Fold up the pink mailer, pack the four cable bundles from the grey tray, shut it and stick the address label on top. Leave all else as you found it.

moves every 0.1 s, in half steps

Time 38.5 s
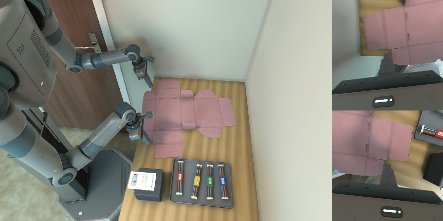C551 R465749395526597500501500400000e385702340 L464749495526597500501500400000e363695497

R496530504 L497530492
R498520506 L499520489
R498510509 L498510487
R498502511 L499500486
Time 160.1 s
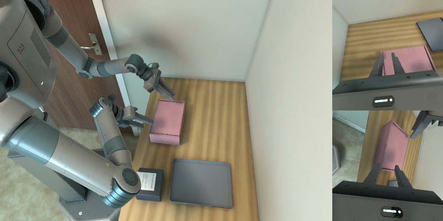C551 R465721402560576524579440494045e455664308 L500718443563576484479496402030e384697486

R429502368498500472500e430514392 L523488440512518532500
R425502370501500472500e424510393 L513490461508512521500
R424502372501500472500e415506390 L507494480505508512500
R424502372501500472500e392506381 L501496493
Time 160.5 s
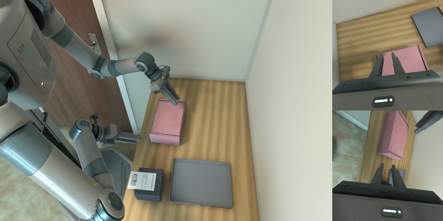C551 R455722382571567524570428494029e443666291 L503717435551585484472498404030e400694482

R426502373498500472500e370502372
R432510371500500470500e363490371
R441518370498500469500e381474384
R462536371498498469500e409462406
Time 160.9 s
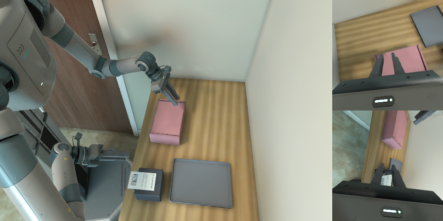C551 R444723362580555523558419494029e424666271 L503716435549585483471498404030e401694482

R481548379500498470500e439462430
R498552402500498476500
R507544429500498482500
R505530459499500489500
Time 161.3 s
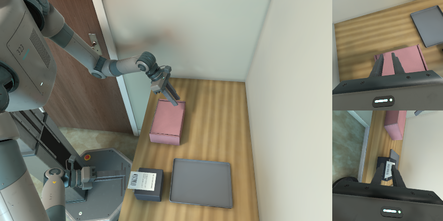C551 R442731345587543524546411494029e416661262 L503717435549585483471498404030e401694482

hold
R500504494
hold
hold
hold
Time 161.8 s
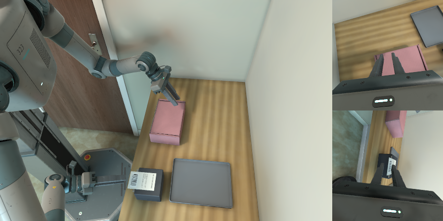C551 R443733342588541524543410494029e415661262 L503716435549585483471498404030e401694482

hold
hold
R500498503
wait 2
R507500501
R517500499
R530502497
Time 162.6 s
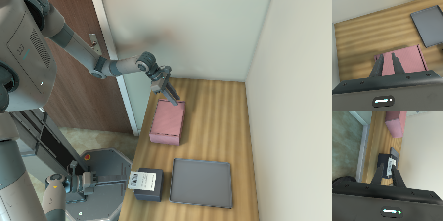C551 R444733342588541524544410494029e415660262 L503716435549585483471498404030e401694482

R538502496
R540502498
R534500498500500500471e521486500
R523498499
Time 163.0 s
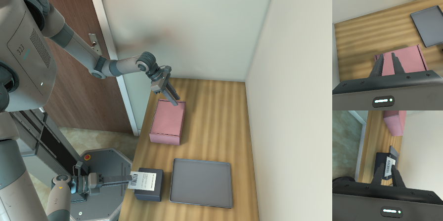C551 R450733342588541524544410494014e417658261 L503717435549585483471498404030e401694482

R511494499
R508500499
R508492499499500504500
R514482499499500507500
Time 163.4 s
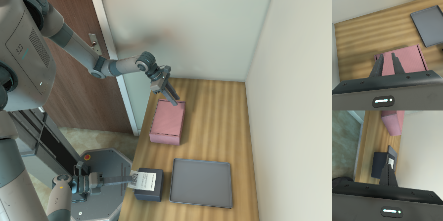C551 R451732342588540524543410494000e418657261 L503717435549585483471498404030e401694482

R518468497499500507500
R516458500
R507448501
R499434504500500497500
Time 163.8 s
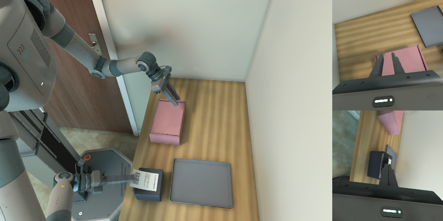C551 R454726341587543524545411495000e419653258 L503717435549585483471498404030e401694482

R494424516499500492500e501490493
R503432545498500487500e516520522
R518450580499502486500e533552556
R535470611498502487500e546576586
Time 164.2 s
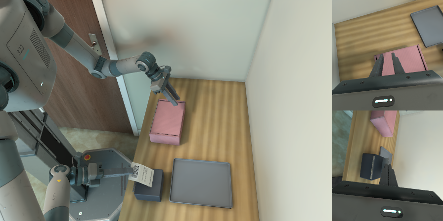C551 R455716346589539524541409495000e421654259 L503716435550585483471498404030e401694482

R543486629499504489500e552586607
R548494636498504490500e554586620
R548498639499504492500e553580627
R548500639499502492500e551572630
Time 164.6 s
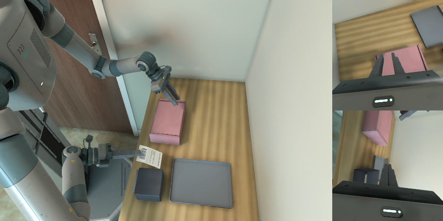C551 R462715366592534521536407495000e429667276 L503717435549585483471498404030e401694482

R550500640499502492500e546564632
R550500640498502493500e542556633
R550498640498502493500e538548635
R550498640498502493500e534540637
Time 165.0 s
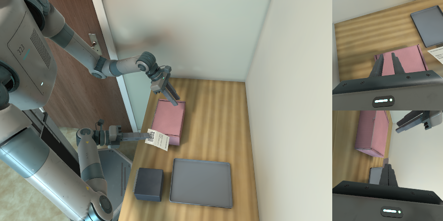C551 R470715388593530520532405495000e435677297 L503717435549585483471498404030e401694482

R548500639498502493500e530532636
R548500639498502493500e526526637
R547502635498502493500e521520633 L497500497
R538516617500502494500e512518617 L496506483500502500500
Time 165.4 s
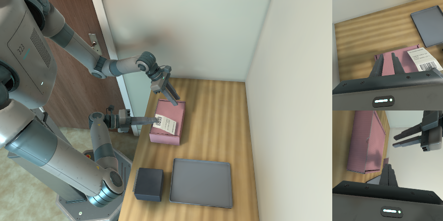C551 R478716409595526518528404496000e439681318 L503717435549585483471498404030e401694482

R528532592501502496500e500516594 L495512463500506500500
R513550557e488516562 L494524431501510501500
R502560528e481516537 L493534406504514501500
R492560509e480514520 L491534404504514501500
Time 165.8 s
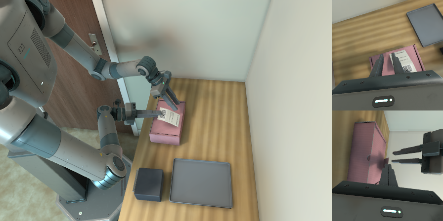C551 R482722421596524517525403495000e438684330 L503720427548586482467498405030e402695477

R490552502 L492528418504512501500
R492534501 L494516449
R494518500
L497502492500502500500
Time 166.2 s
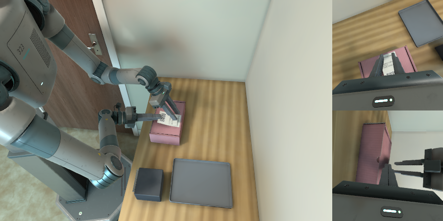C551 R481729421595524517526403495000e436686332 L502724417547586481463500407030e403695472

hold
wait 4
R499498499
R497498497
hold
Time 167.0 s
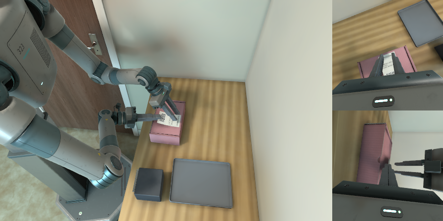C551 R481729421595525517526404495000e436686332 L502724417547586481462500407030e403695472

hold
hold
hold
L501510499
L504524498
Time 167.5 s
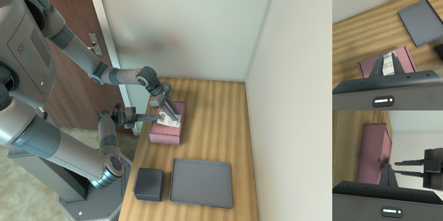C551 R481729421595525517526404495000e436686332 L502724417547586481462500407030e403695472

L504538498
L504544498500498500500
L501542499
L501536499
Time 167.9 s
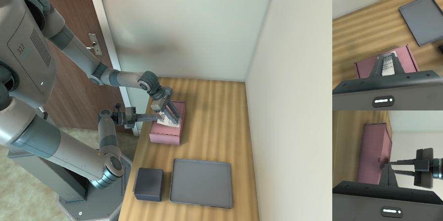C551 R481729421595525517526404495000e436686332 L503731416547586481463500407030e401696471

R494496500 L499524499
R490496499500498500514
R490496499
R486494501
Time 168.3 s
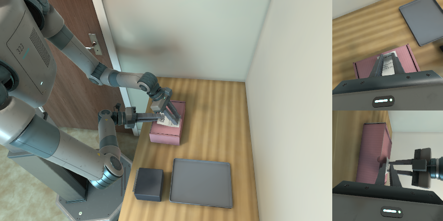C551 R481729421595524518526403495014e436686331 L503732416547586481463500407030e401696471

R475492502
R460488502
R441480501500498500500
R420472494500496503500e480512490 L499512499
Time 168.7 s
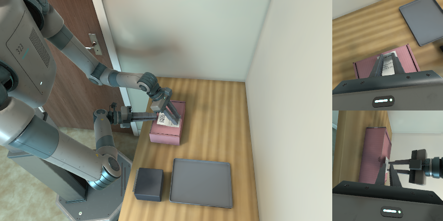C551 R474727421595525519526404496014e434687331 L503732416548586481463500407030e401696471

R417462467502492507500e492502455 L497498500
R427454435501486511500e505486416 L492484501
R441452410501484514500e513472386 L469478505
R450450403501482514500e516460376 L447476509
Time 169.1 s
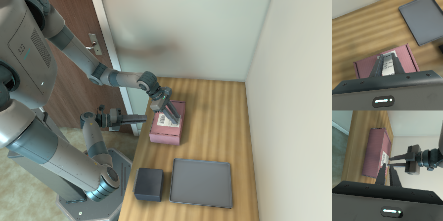C551 R463721412592531525533405497014e434686321 L501730417547586481463500407030e400696471

R459458416502484513500 L441492509
R469468438502488510540 L451510507
R484482464500494506540 L471524506
R492490485500498503540 L486528504
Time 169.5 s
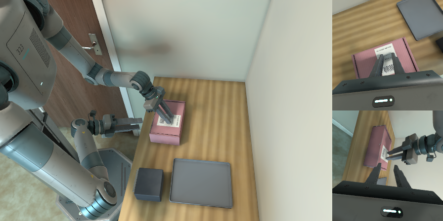C551 R458716403588536531538407499055e435681307 L494731418547586481463500407030e394698474

R497496495500500500513 L496522502
L497510500
L496498502
L490486502
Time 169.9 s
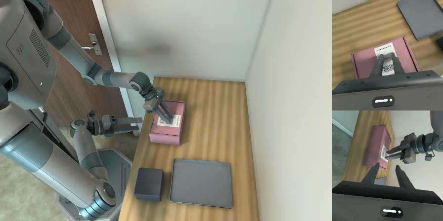C551 R458716402588536531538407499061e435680306 L494732418547586481463500407030e393698474

L468478506
L447476509
L440492511
L450510509
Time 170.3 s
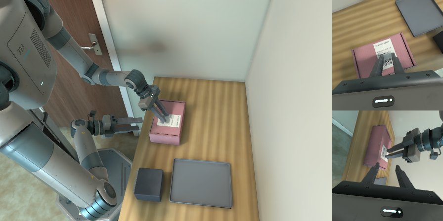C551 R458716402588535531538407499061e435681306 L487730419547586481463500407030e389699476

L469524505
L486528501
L494522500
L496510502
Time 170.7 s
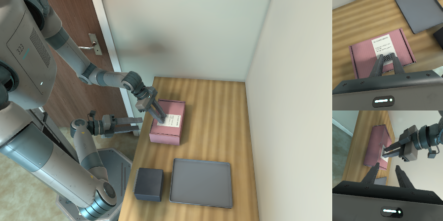C551 R458716402588535531538407499061e435681306 L485732419547586481463500407030e385699477

L490498505499498501500
L485480511499496501500
R500498500 L490448526500490500500
L507416541500484497530
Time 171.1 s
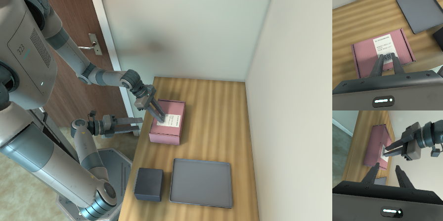C551 R459716402588536531538407499061e435681306 L483729422548586482466500406030e384699477

L538406557498480496500
L562416563498480496500
L569438558498484496500
L559456544500488497500
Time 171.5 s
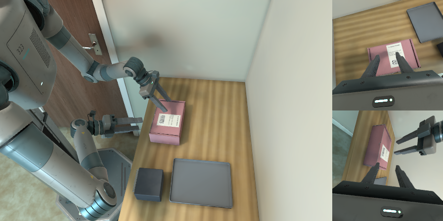C551 R459716402588536531538407499061e435681306 L492716431551585486475500403060e391698478

L536474529
hold
hold
hold
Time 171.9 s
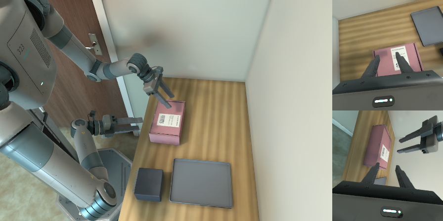C551 R458716402588536531538407499061e435681306 L495714433552585488477500403060e395697479

hold
hold
hold
hold
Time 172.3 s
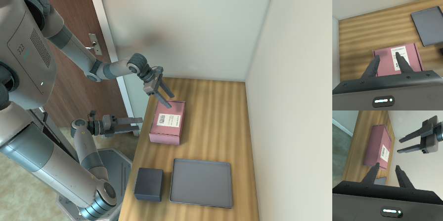C551 R458716402588536531538407499061e435681306 L495714433552585488477500403060e395697479

L499498499
hold
hold
hold
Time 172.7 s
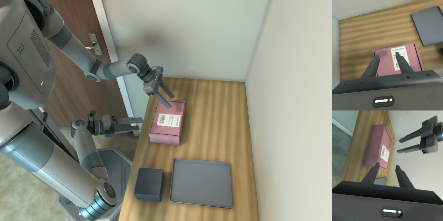C551 R458716402588536531538407499061e435681306 L495714433552585488477500403060e395697479

done
